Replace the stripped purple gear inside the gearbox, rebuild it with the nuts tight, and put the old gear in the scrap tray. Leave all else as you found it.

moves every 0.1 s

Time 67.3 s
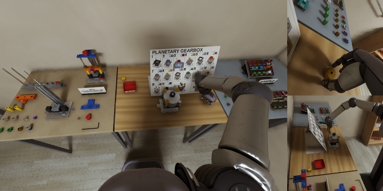C555 R605660346500600500590500457021t513516605i512563606m506537560r492533554e582569297

hold
R499491499500503500500
R499479499500507500500
R494467500500521500500
R486460501500541500500
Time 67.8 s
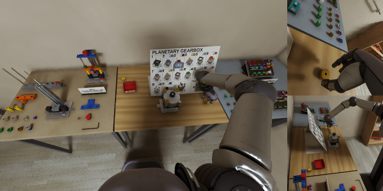C555 R604655346500600500586500449021t513516605i513563606m506537562r492534555e583567297

R474459502500558500500
R463464503500567500500
R455469504500570500500
R451473504500571501500
R450475503500571501500
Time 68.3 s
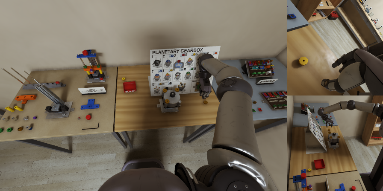C555 R588640348501600501502501400021t513516605i513563606m506537562r492534555e573571303

R450476503500571501500
R451476503499571501500
R451475503500572501500
R451475503500572501500
R450475503500572501500e549475459
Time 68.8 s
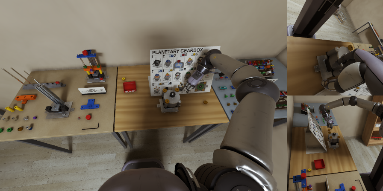C555 R571632350502600501421502438021t513516605i513563606m506537562r492534555e583565297

R451477503500569502500e543479458
R453479503501563502500e535482461
R461486502501554502500e526487468
R472497501501543502500
R483503500501530502500
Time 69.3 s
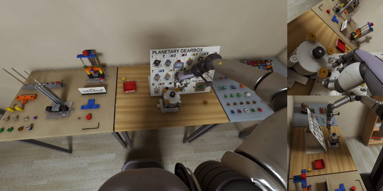C555 R553625352501600499403501524021t513516605i513563606m506537562r492534555e596558283

R491504500
hold
R498500499501502500500
R498499499
hold
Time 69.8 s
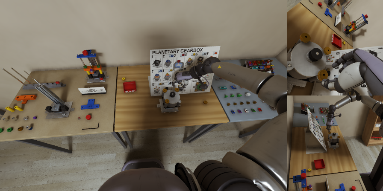C555 R552626352500600500406500533021t513516605i513563606m506537562r492534555e598558281

hold
R500508499t500502500i500498500
R500516499t500506499i501494499m500500499r500500499
R500520499t500501500i500499500m499500500r500500501
R499518499t500501500i500499500
R499511500m500500501r500500501
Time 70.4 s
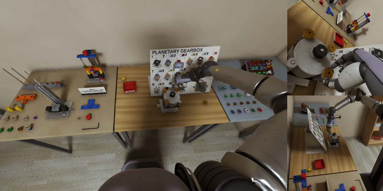C555 R552631352500600500406500533017t513519604i513560605m505537562r492534555e597560282

hold
hold
R499500499
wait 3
Rt500505500i500495500
hold
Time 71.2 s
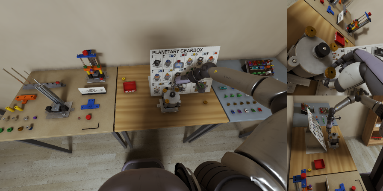C555 R552633352500600500406500533017t513519605i513560606m506537562r492534556e597560282

Rt500505500i500494500
Rt500509498i501491498m500500499r500500499
Rt502524491i504477490m500500497r500500498
Rt504535483i506466482r500500497
R499499499499496500500t504531486i505471485m500500497
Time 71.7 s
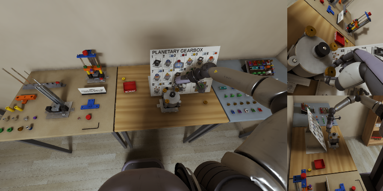C555 R552634352500600500406500533009t513524604i515555605m506537560r492534554e597560282

R499499499499475499500t504531486i503470485m500500497r500500498
R499499499500452499500t504530487i504471486r500500498
R499499500500434500500t503526489i504474489m500500497r500500498
R499499499499426501500t502523491i503477491r500500498
R499499499499423501500t502520493i502480493m500500497r500500498
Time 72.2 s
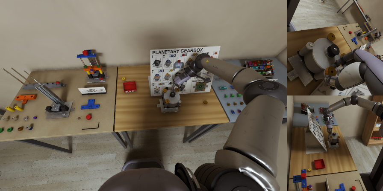C555 R552634352501600500405501470009t513525604i514556605m506537556r492534551e586564294

R499499499499422501500t502517494i502481493r500500498
R499499499499422500500t501515495i503484495m500500498r500501498
R499499499499422500500t500512496i502486495m500501498r500501498
R499498498499422499500i502486496
R500498499499422499500t500515496i503483495r500501499
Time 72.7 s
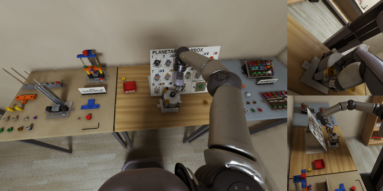C555 R552633351500600500497500400011t514524604i512556605m506538553r492535548e565568306

R500498499500422499500t501521493i504478492r500501499
R500498499499422500500t502526490i505474489
R500498499499422500500r500501499
R500499500499422500500i504475490
R500499500500422500500t502524491i504477491
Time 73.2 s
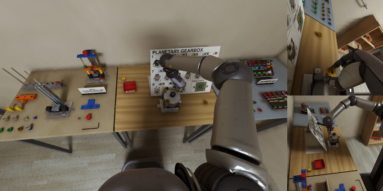C555 R552633352500600500589500454010t513524604i513555605m506538553r491536547e565558306

R500498500500422500500t502522492i504479492
R500498500500422500500t502520493i502481493
R500499500500423500500t505519494i500482494
R499499500500423500500t505519494i500484494
R499499499500422500500t504518495i502486495
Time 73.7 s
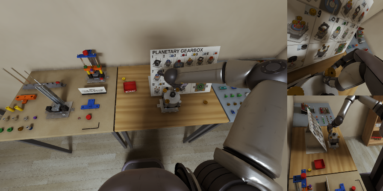C555 R552633352500600500580500560011t513522605i513554605m506538553r491536547e579548297

R498499499500422500500t502516495i502488496
R498499499500426500500t501515496i502489497
R498498499501447500500t500515496i502488497e530504470
R498498499501471500500t500520494i503483494
Rt500520493i503481493
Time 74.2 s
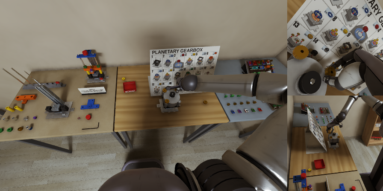C555 R552633352500600500513500599010t514524604i513556606m506538553r491536547e593548283

Rt500518494i503482493
R499499500t500516495i502483494
hold
R499499500500503500500t500508498i501492498
R499499500500509500500t500501500i501500500
R499498500500524500500t500499500i500502500
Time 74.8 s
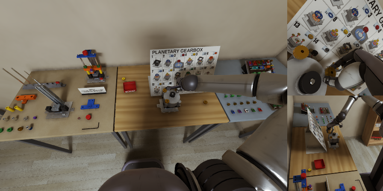C555 R552633352500600500515500599012t513523605i512556605m506538553r491536547e593548283

R500495500500545500500t500498500i500503500
R500493500500562500500t501497500i500504500
R499493500500571499500i500503500
R498494500500575499500e456505536
R498496499500576499500t501499499
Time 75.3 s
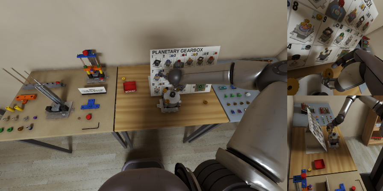C555 R553631352500600500582501557018t514519605i513560605m506538553r491536547e580547295

R498498498500576499500
R498499497500576499500t499500500m500499503r500499503
R497499498500576499500m500500505r500499504
R497499498500576500500m500500505r500499504
R498499498500575500500m500500505r500499505
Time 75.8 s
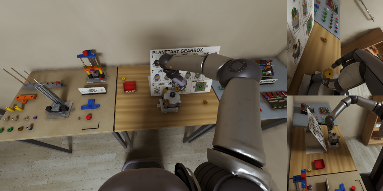C555 R552631352500600500588500452018t513519605i513560605m506538557r492535550e565555305

R499499498500575500500m500500504r500499504
R499499498500576500500m500499504r500499504
R499499499500576500500
R499499499500576500500
R500499499500576499500
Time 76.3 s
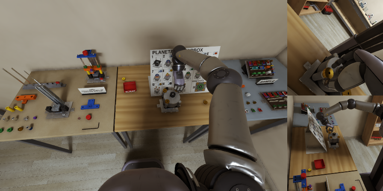C555 R552631351500600500508500400017t513519605i513561605m506537562r492534555e564565307

R500498499500576500500
R499498499500576500500
R499499499500576500500
R499500499500576500500
R499502499500576501500
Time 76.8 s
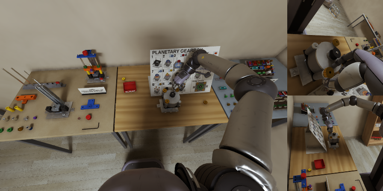C555 R552632352502600500410502457017t513519605i513561605m506536562r492534555e583564296

R498504499501576501500
R497504498501563502500
R497502498501540502500
hold
hold
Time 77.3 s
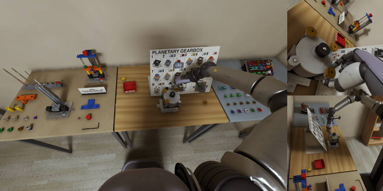C555 R552633352500600500405500531017t513519605i513561605m506536562r492534555e596560283

hold
hold
R499499499t500505500i500496500
Ri500495500
Rt500505500i500495500
